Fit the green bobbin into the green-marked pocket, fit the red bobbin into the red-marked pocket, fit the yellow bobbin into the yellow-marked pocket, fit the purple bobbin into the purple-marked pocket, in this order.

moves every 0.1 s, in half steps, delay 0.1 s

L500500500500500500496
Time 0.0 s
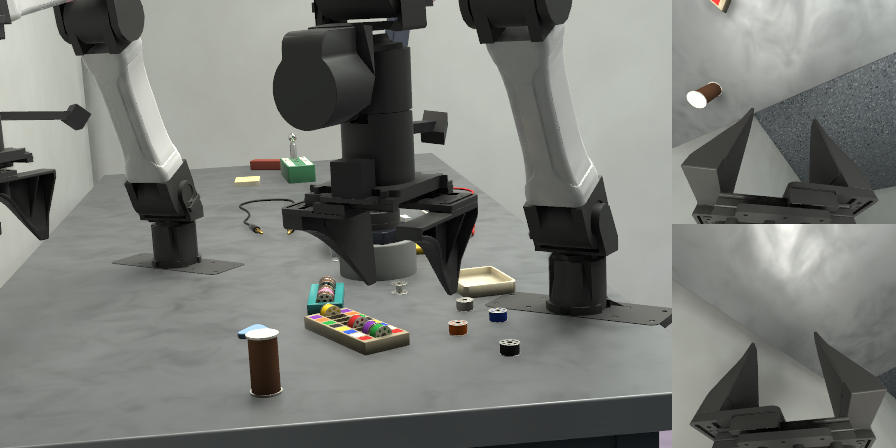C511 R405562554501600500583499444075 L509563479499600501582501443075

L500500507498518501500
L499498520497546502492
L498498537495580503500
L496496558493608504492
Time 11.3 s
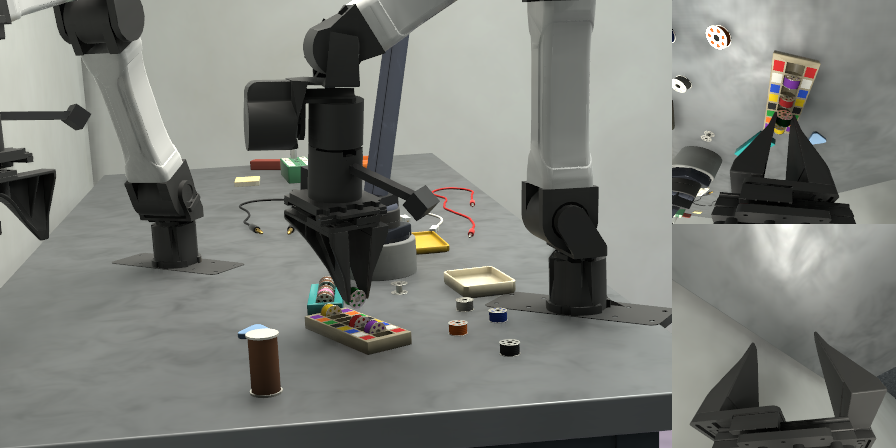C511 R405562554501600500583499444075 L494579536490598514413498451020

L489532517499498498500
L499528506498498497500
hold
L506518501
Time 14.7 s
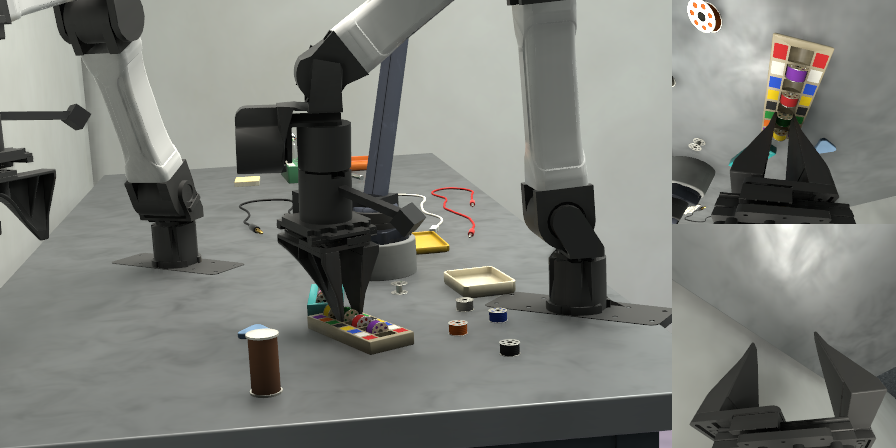C511 R405562554501600500583499444075 L494585538494599508413498451020

L493494497
hold
hold
hold
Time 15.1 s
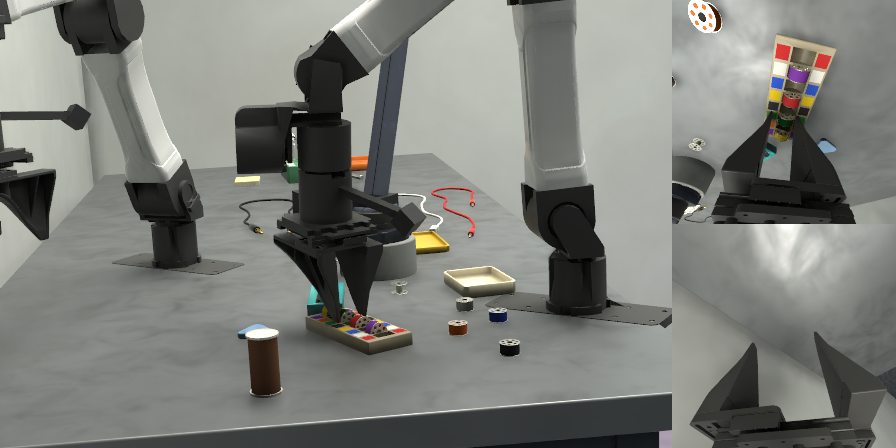C511 R405562554501600500583499444075 L494585538494599508413498451030

L493494497
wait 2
L498490497497500499500
L501482494496498493500
L504468488489500495500
L506456479483500497500
L516464466482500495500
L527478453482502495500
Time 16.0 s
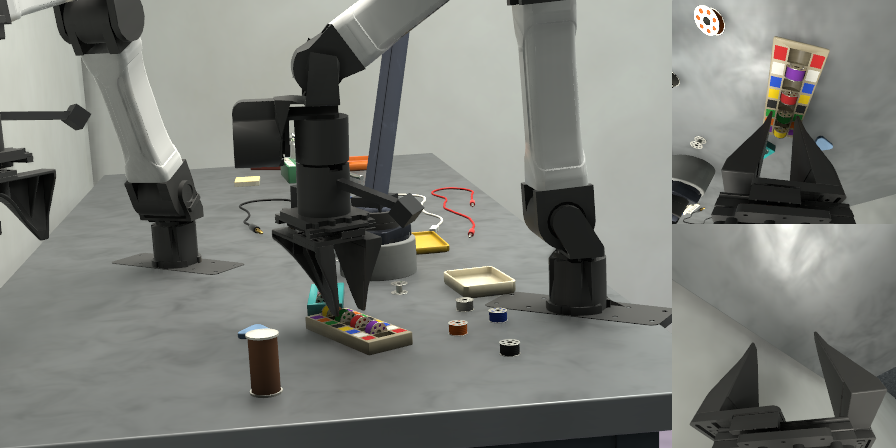C511 R405562554501600500583499444075 L494582537495600505413498451030

L524490453487500499500
L514498460491500504500
hold
L508504483497500502500
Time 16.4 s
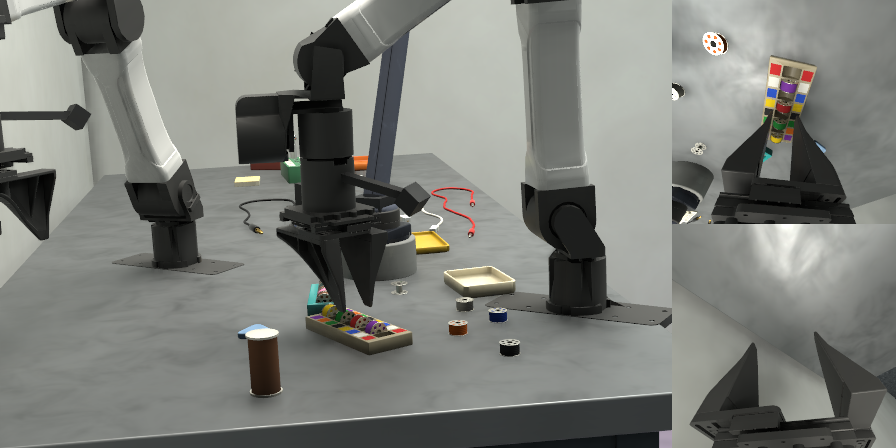C511 R405562554501600500583499444075 L497581532496600501413497450030

hold
hold
L497510492497500502500
L497522492497502499500
L497528492
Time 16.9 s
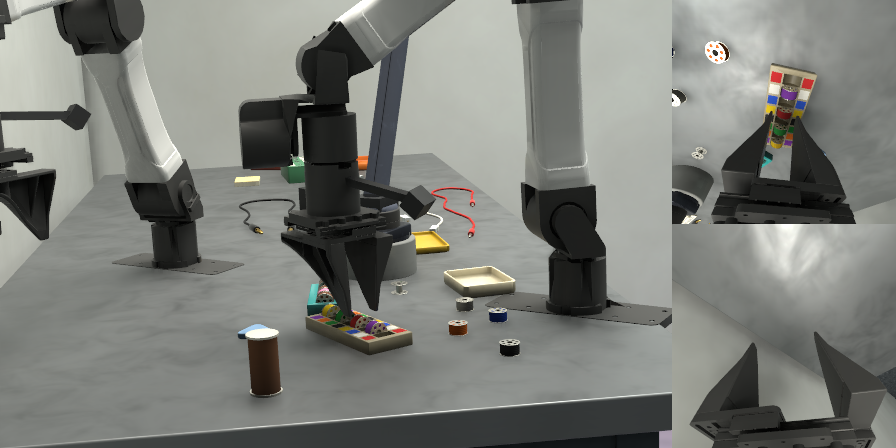C511 R405562554501600500583499444075 L497582531496600501413497450030

L499532491
L502532492
L503528493498500497500
L503520493498500497500
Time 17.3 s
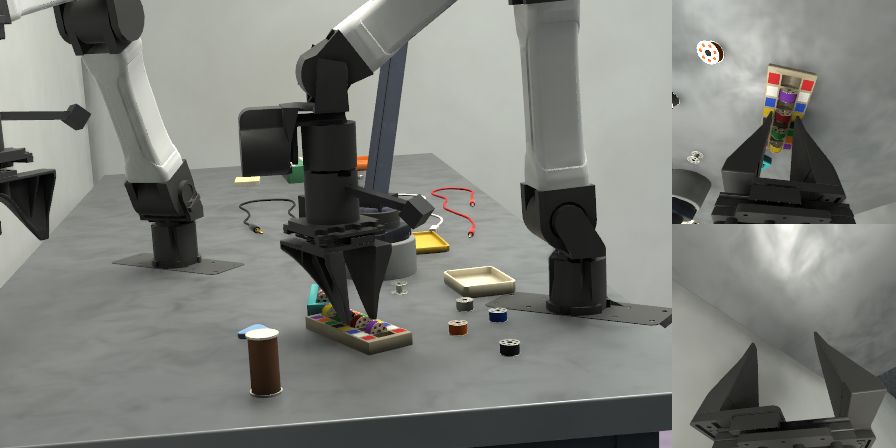C511 R405562554501600500583499444075 L497585531497600501413497451030

L502516492
hold
hold
L503512493498500497491
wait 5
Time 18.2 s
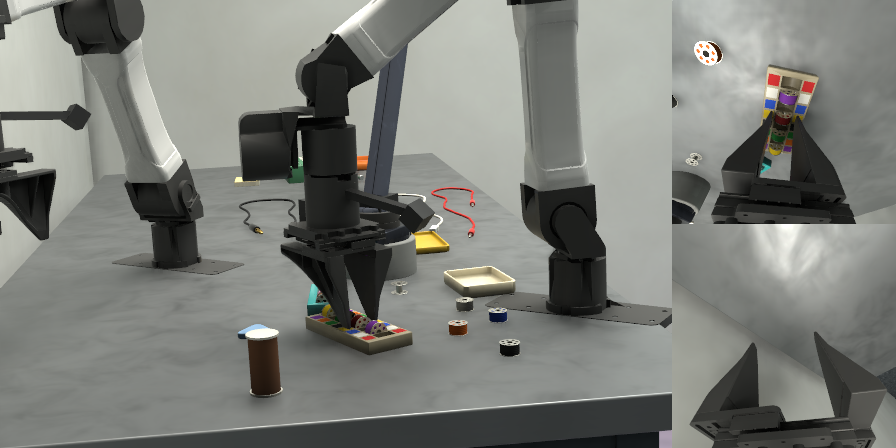C511 R405562554501600500583499444075 L497585531497600501413498451021

L502512492498500497495
hold
hold
hold
